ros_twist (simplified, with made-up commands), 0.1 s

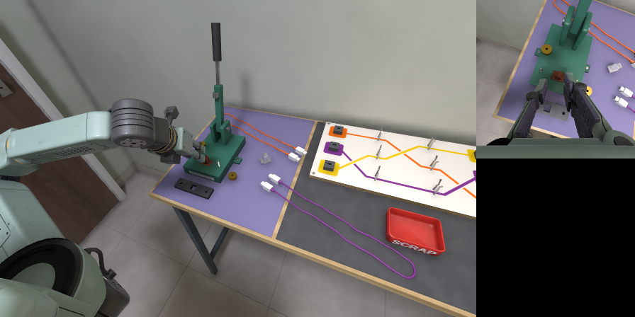R 614 -50 904, 55 -5 -84, 4 -99 9, 30. Camera 203 -301 1328, 67 21 -71, 18 -98 -11

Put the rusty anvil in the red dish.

twist: {linear: {x: 0.025, y: -0.017, z: -0.035}, angular: {x: 0.15, y: -0.27, z: -0.70}}
gripper: {position: 0.030}
